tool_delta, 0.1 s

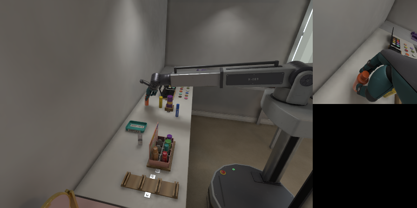R -59 520 1114, -32 95 5, 13 -1 99, 25, tips 14 26 122, 24 65 123, 6 67 123, -8 30 74, -18 31 66. Base. Camera 1391, 1 46 89, 100 -2 0

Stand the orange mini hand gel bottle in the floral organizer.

R479451488500500501485t500503500i499497500m500500500r500500500l501500501 B500500500
